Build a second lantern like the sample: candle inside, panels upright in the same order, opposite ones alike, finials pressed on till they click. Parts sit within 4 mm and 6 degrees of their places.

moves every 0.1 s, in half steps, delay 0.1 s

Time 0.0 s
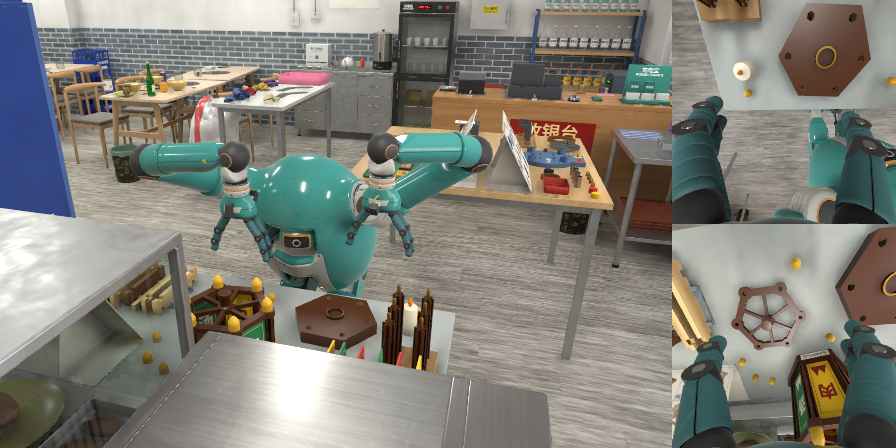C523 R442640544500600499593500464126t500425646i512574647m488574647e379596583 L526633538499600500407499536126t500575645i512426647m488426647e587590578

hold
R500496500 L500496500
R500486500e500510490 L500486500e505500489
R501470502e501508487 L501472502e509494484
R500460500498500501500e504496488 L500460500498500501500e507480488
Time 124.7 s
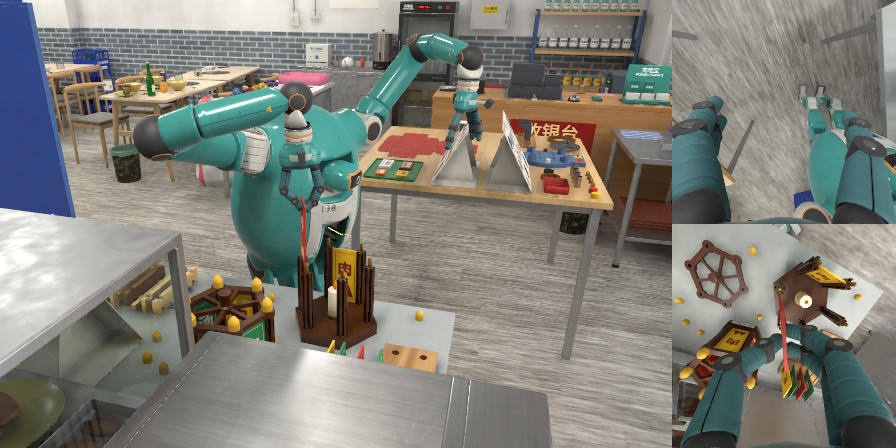C523 R481604528505600503598495518000t500493644i512507646m488507646e406565522 L594594637500600499430499429126t500575645i512426647m488426647e570537707

hold
R501500502499500498500
hold
hold
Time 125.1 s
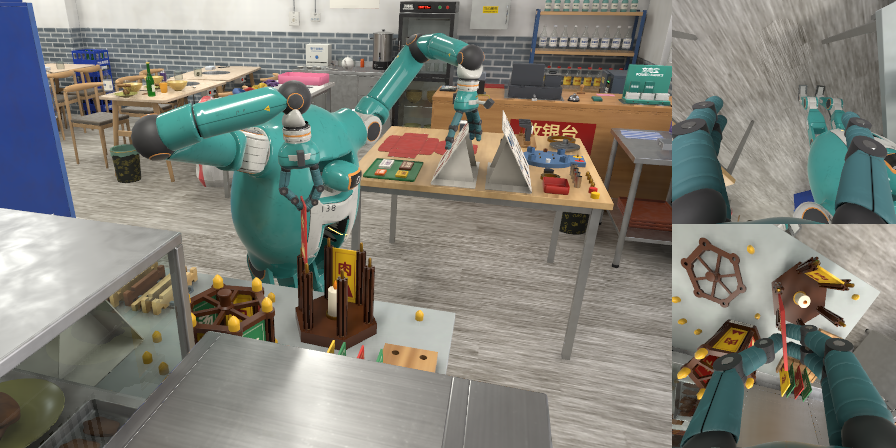C523 R481604529507600502598493518000t500493644i512507646m488507646e405565522 L594594637500600499430499429126t500575645i512426647m488426647e569537707

Rt500529481i500475485m500475486
R497504499
R497508499
R500512500
R500512500
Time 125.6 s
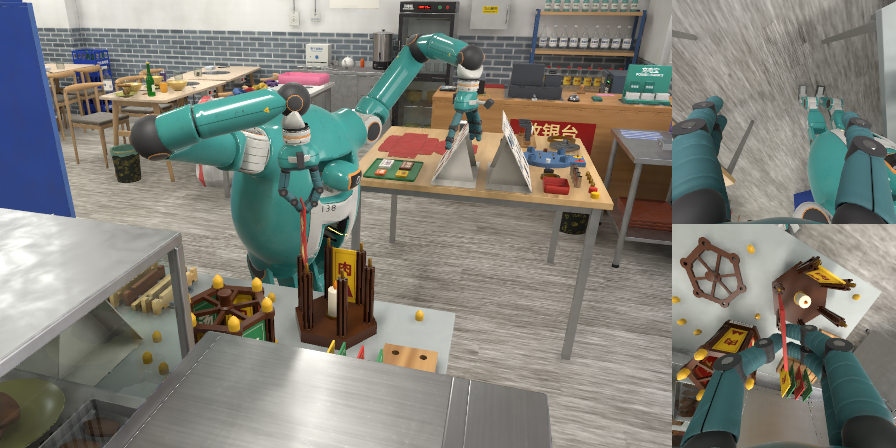C523 R481606529507600502598493518000t500493644i512507646m488507646e405566523 L594594637500600499430499429126t500575645i512426647m488426647e569537707

R500512500
R500510500
R500510500
R500512500
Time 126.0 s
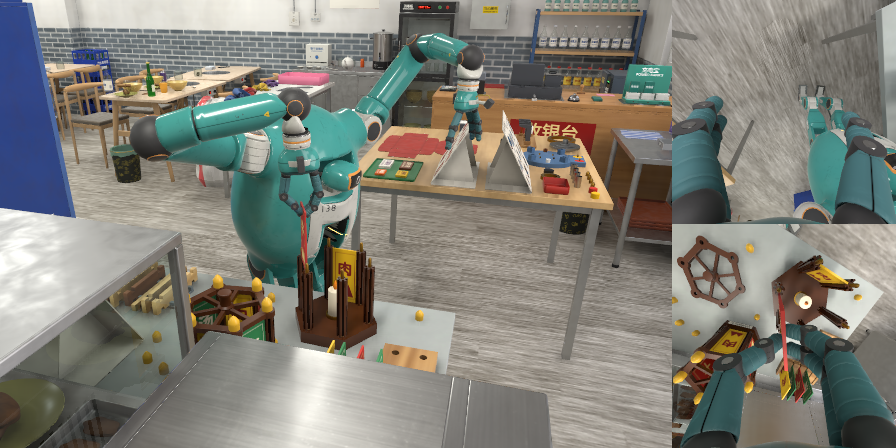C523 R481608529506600502598493518000t500493644i512507646m488507646e404566523 L594594637500600499430499429126t500575645i512426647m488426647e570537707

R500512500
R500510500
hold
hold
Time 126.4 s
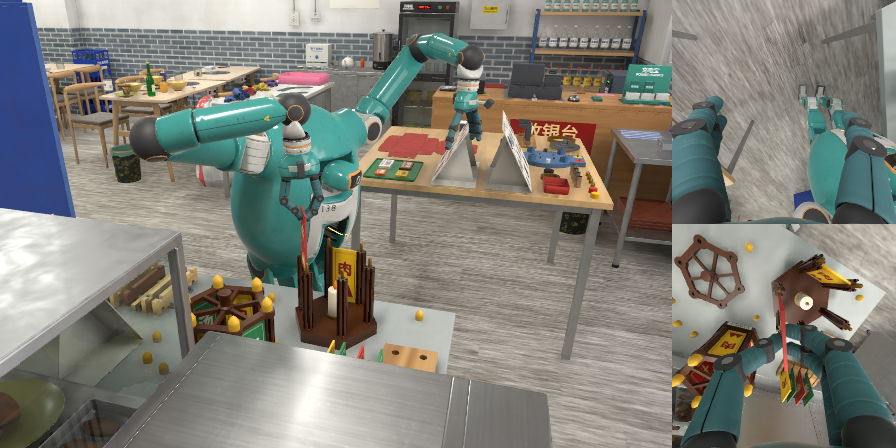C523 R481610529507600502598493518000t500493644i512507646m488507646e404566523 L594594637500600499430499429126t500575645i512426647m488426647e570537707

hold
R500516500
R500532500
R500544500
R499548498
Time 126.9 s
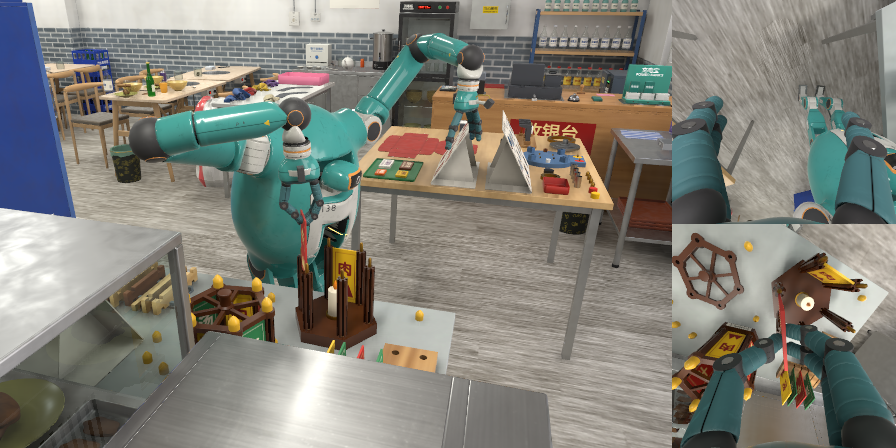C523 R481615529506600502598493518000t500493644i512507646m488507646e403567523 L594594637500600499430499429126t500575645i512426647m488426647e570537707

R501552497
R502552499
R500552500
R500552500
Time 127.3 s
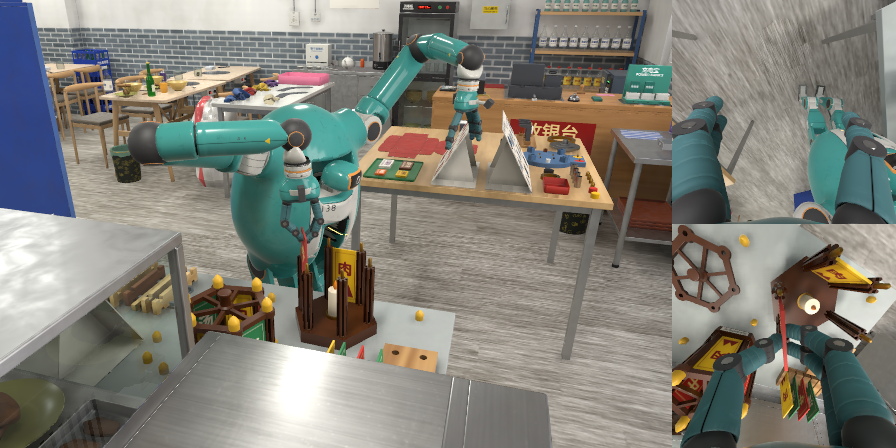C523 R481626529506600502598493518000t500493644i512507646m488507646e403570522 L594594637500600499430499429126t500575645i512426647m488426647e570537707

R500552500
R500552500
R500548500
R500540500
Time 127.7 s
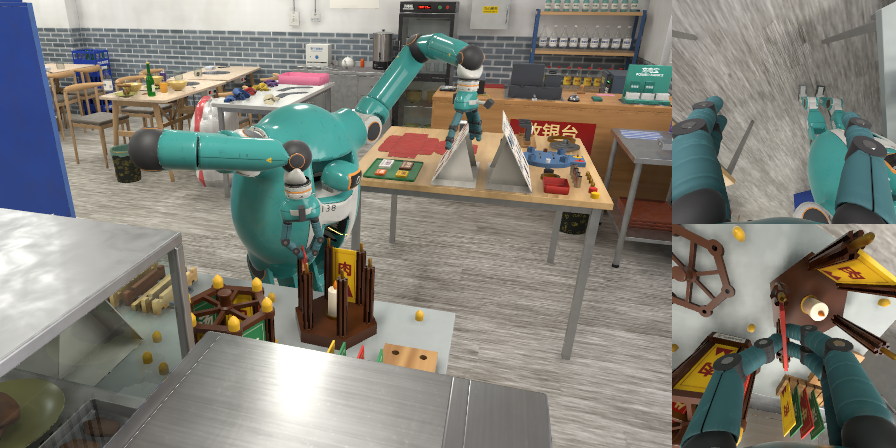C523 R481638528506600502598493519000t500493644i512507646m488507646e403573521 L594594637500600499430499429126t500575645i512426647m488426647e570537707

R500528500
R500516500
R500510500
R500510500
